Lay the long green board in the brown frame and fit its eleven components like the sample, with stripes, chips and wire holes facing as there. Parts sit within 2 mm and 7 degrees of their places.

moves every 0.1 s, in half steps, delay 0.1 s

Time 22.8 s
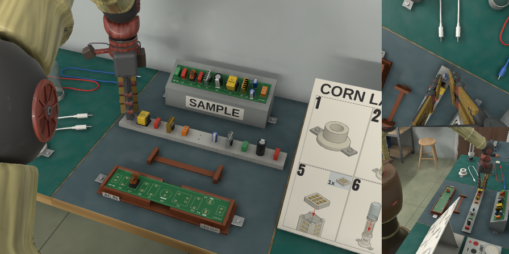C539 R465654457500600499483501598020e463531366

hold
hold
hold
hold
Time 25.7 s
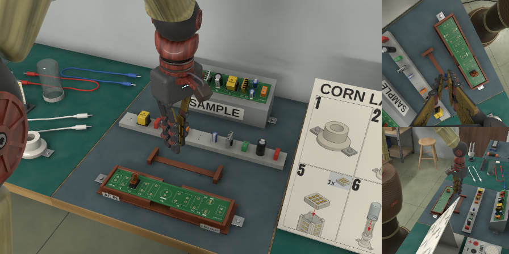C539 R498642410500600500437499422011e478502335

R546496432500398500500
R548500430498402498500
R550506428498418498500
R548514430498438498500
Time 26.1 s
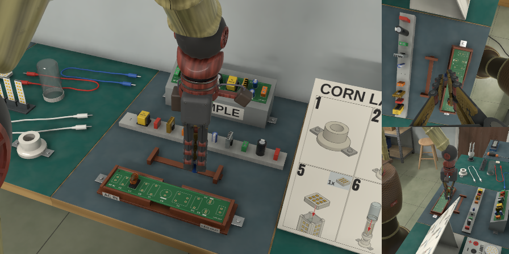C539 R509643396500600500501500400011e482498327

R534524448498464498500
R518530470
R508528488
R502520496500500500500
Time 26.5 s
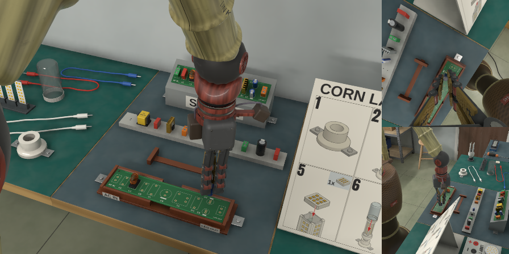C539 R514649388500600499517499402011e486500327

R500508498
hold
hold
hold
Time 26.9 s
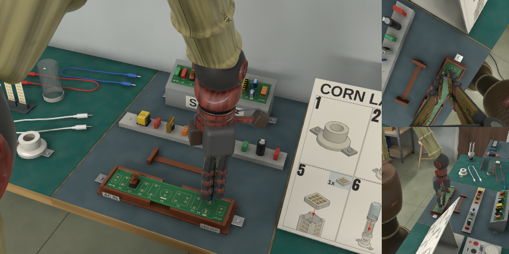C539 R514651388500600499517499402011e486501327

hold
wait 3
R502498496
hold
R502500498
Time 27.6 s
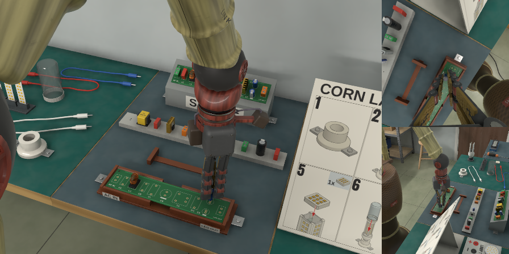C539 R514651388500600499517499402011e486501328

R500500498
R500502496
R500502496
R502502498
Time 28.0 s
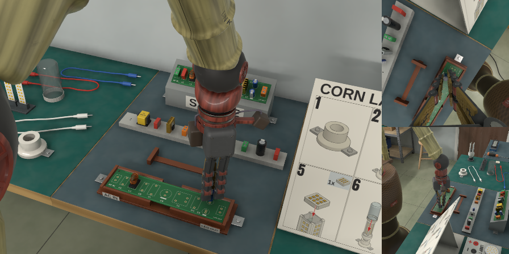C539 R514652388500600499517499402011e486501328

R502504498
R500504498
R500502498
hold
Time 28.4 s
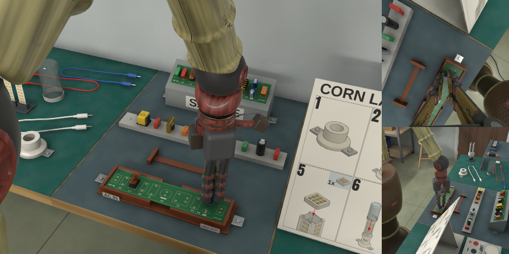C539 R514653388500600499517499402011e487502329

hold
hold
R500496498500500500506
hold
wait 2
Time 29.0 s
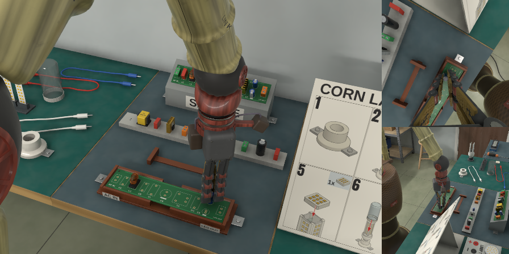C539 R514653388500600499517499402011e487502329

hold
hold
hold
hold
R500482496
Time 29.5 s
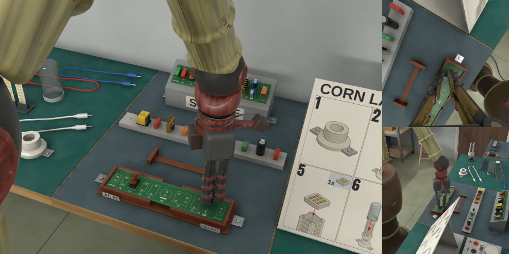C539 R514653388500600499517499402017e487502329

R502468500500502500500
R502462516500508500500
R504468536500520500500
R506478570500548500500
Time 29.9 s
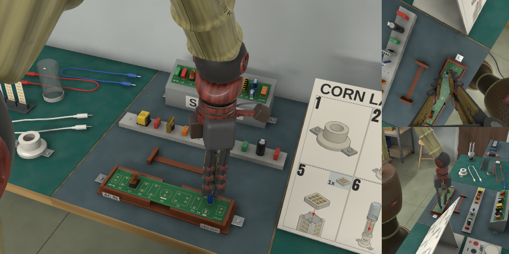C539 R514647392500600499510499401017e485500328

R510488596502578500503
R510494606502592500500
R510496606502594500500
R510496604502594500500
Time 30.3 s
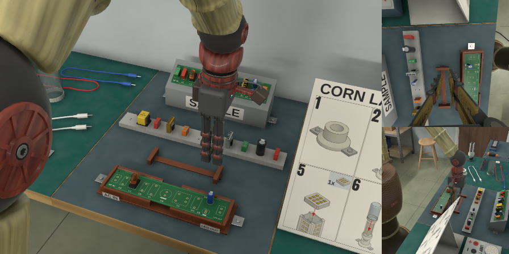C539 R516646415500600498449499414020e487508340

R510496600502590500500
R508500588502574500500
R506506570504554500500
R504512540504530500500
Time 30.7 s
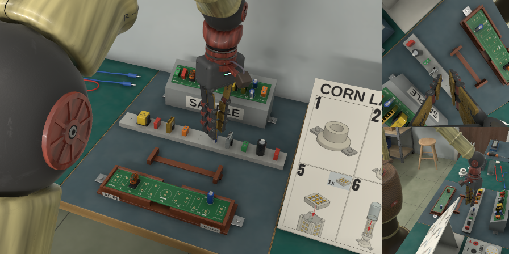C539 R518647435500600498412499453020e489519352

R504510516502512500500
R502506502
hold
R500498496502500500500
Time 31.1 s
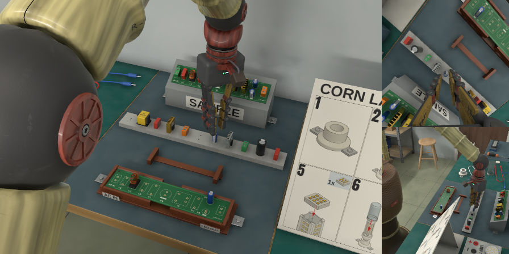C539 R518649438500600499409499458020e489522354

hold
hold
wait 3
R500510498500498500500
R500522498
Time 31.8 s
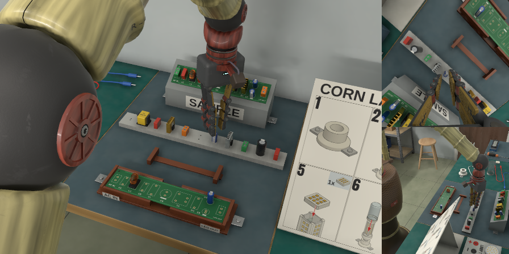C539 R518649438500600499409500458020e489522354

R500528496
R502520498
R500508496
R500498496
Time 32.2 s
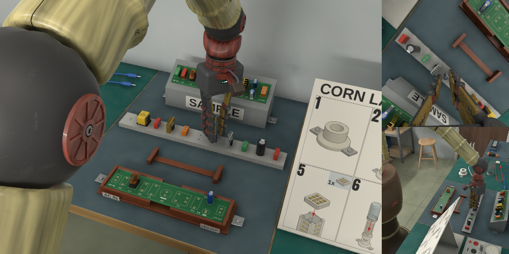C539 R519655438500600499409499458020e490525356

hold
R500496498500500500488
hold
hold
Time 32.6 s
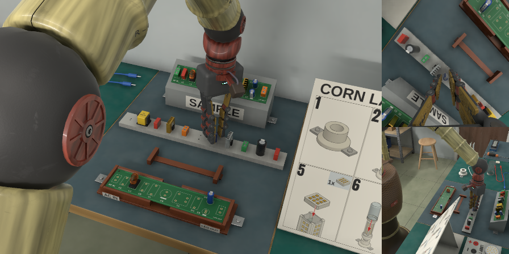C539 R518655438500600499409499458020e490525356

hold
hold
hold
hold
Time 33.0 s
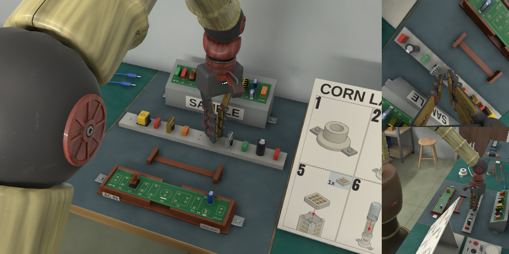C539 R518655438500600499409499458011e490525356

hold
R502486496
R502474496
R500454492
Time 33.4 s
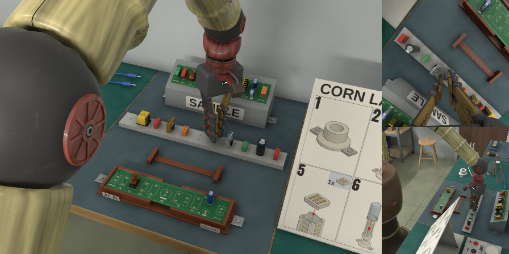C539 R519653438500600499409499458011e490524355

R498444480
R494448452
R490464420
R490480402
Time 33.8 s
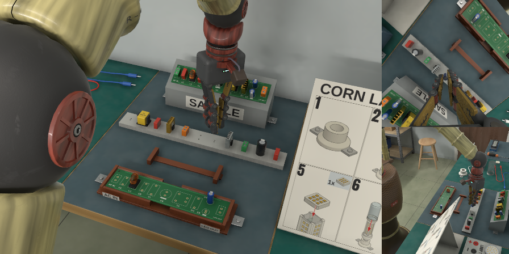C539 R518644431500600499409500457011e488513346

R490490396
R488496396
R486498398
R488498396498502500500
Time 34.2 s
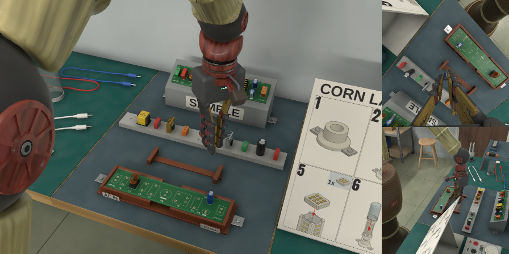C539 R515642409500600500409500457011e485503333

R488500396
R488506404
R490514414
R494524442
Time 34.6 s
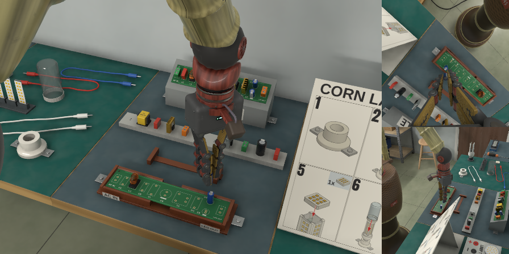C539 R512644388500600500409500458011e483497322

R498528470
R500526488
R500520494
R500508496
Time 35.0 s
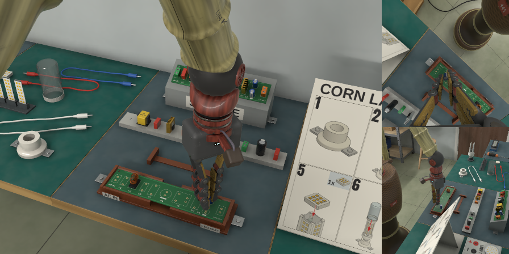C539 R512650382500600499409499458011e484499323

hold
hold
hold
hold
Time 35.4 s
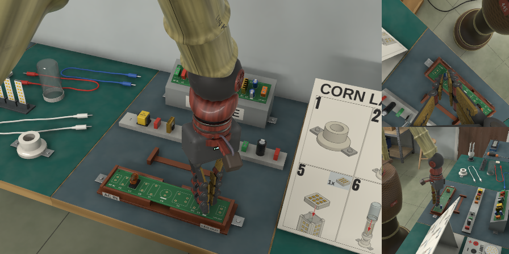C539 R512651382500600499409500458011e484499323

hold
hold
R500498498500502500500
R500500498500506500500
R500502498
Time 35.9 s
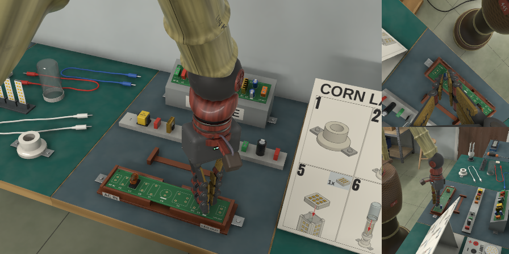C539 R512651382500600499408500460011e485499324

R500504498502502500500
R500504498
R500504498
R500504498
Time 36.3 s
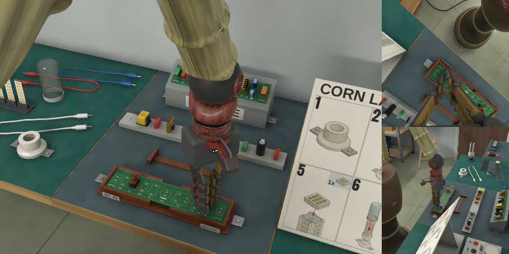C539 R512652382500600499408500461011e485500324

R500504498
R500502498
hold
hold
R502498496500500500506
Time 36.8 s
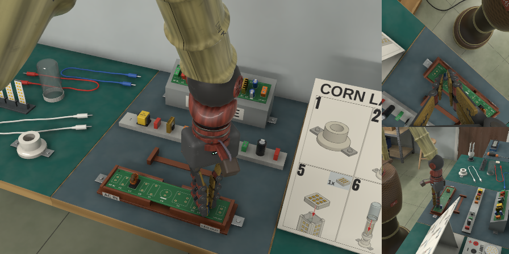C539 R512653382500600499408500461011e485500325

hold
hold
R500498498
hold
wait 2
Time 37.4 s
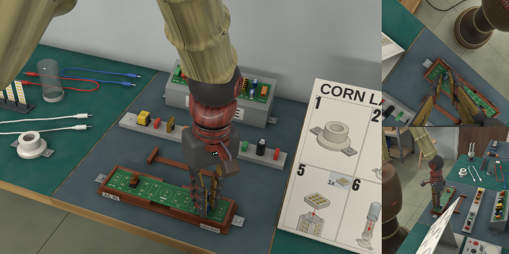C539 R512654382500600499408500461017e485500325

hold
R500484496
R500470498
R498462512500498500500
R492464528500494500500
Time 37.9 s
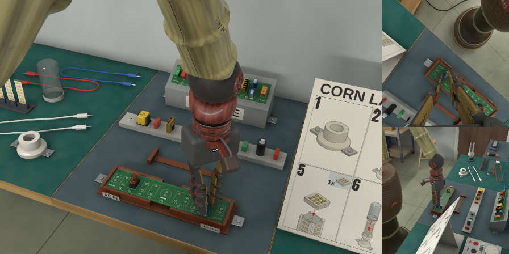C539 R512650382500600499408500461017e484498323

R484474558500484500500
R476486582500472502521
R472494596500464502500
R472496600500460500500
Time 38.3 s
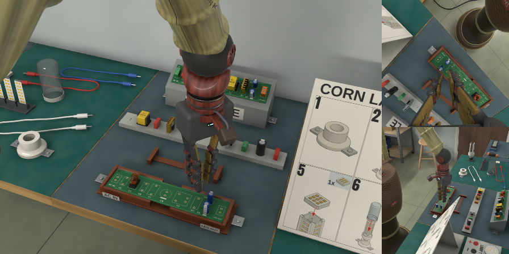C539 R508646397500600499415499447017e482501331

R472496598502458500500
R472496596502458500500
R474496596502458500500
R472496596502458500500
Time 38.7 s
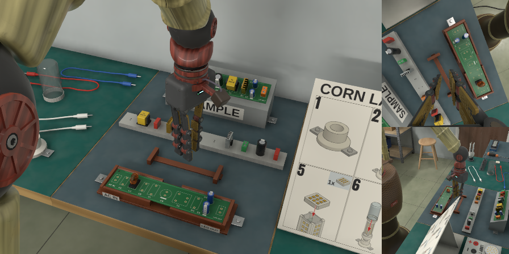C539 R501646419500600498435499424029e479509344

R472496596502460502500
R474498590502464502500
R480502578504472500500
R484506560504482500500
